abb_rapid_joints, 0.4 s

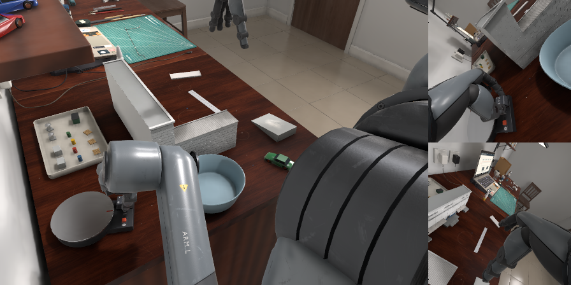R joints 75 46 -50 92 -125 87 -125, 606 -31 263, 0 0 -100, 100 0 0, 96, tips 17 -13 122, 29 106 124, 6 107 125, -18 107 121. L joints -16 25 -7 131 8 -74 13, 453 312 35, 3 13 -99, -100 4 -3, 5, tips 14 -32 122, 25 -62 124, 6 -45 64, -14 -43 57. Torso joints 587. Camera 23 370 540, 64 -40 -66, -52 -86 2
T_ROB_R: MoveAbsJ [75.2,46.1,-49.8,92.5,-124.7,87.5,-125.1], vmax, fine, tool0;
T_ROB_R: g_MoveTo 96.0;
T_ROB_R: Set_thumb [16.8,-12.7,121.9];
T_ROB_R: Set_index [29.1,105.9,123.5];
T_ROB_R: Set_middle [5.6,107.0,124.6];
T_ROB_R: Set_ring [-18.0,106.8,121.1];
T_ROB_L: MoveAbsJ [-16.1,25.5,-7.0,131.4,7.9,-74.1,13.0], vmax, fine, tool0;
T_ROB_L: g_MoveTo 5.0;
T_ROB_L: Set_thumb [13.7,-31.9,122.4];
T_ROB_L: Set_index [24.9,-61.9,123.9];
T_ROB_L: Set_middle [5.6,-44.9,63.6];
T_ROB_L: Set_ring [-13.6,-43.1,56.7];
Set_torso [586.8];

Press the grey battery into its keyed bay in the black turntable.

T_ROB_R: MoveAbsJ [75.1,46.1,-49.8,92.5,-124.7,87.5,-125.1], vmax, fine, tool0;
T_ROB_L: MoveAbsJ [-16.2,25.4,-7.1,131.0,7.7,-73.6,13.0], vmax, fine, tool0;
T_ROB_L: g_MoveTo 0.0;
T_ROB_L: Set_thumb [15.7,-38.9,120.4];
T_ROB_L: Set_index [24.9,-54.9,121.9];
T_ROB_L: Set_middle [5.6,-45.0,63.6];
T_ROB_L: Set_ring [-13.5,-43.2,56.8];
